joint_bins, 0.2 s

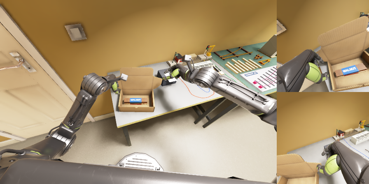R joints 60 52 -69 111 40 -46 99, 551 -112 203, 19 69 -70, 97 -26 0, 21, tips 15 22 124, 15 72 126, 7 43 74, -10 40 66, -21 39 59. L joints 23 23 -24 129 11 -101 52, 459 151 164, 13 -20 -97, -96 -26 -7, 20, tips 15 -22 124, 15 -72 125, 6 -44 74, -10 -40 66, -21 -39 60. Torso joints 456. Base. Head 5 52. Camera 97 5 618, 61 5 -79, 8 -100 0

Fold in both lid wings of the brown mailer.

128 128 128 128 128 128 128 56 128 128 128 128 128 128 128 128 128 128 128 128 128 128 128 127 133 162 131 156 135 128 55 128 128 128 128 128 128 128 128 128 128 128 128 128 128 128 128 128 128 128 128 128
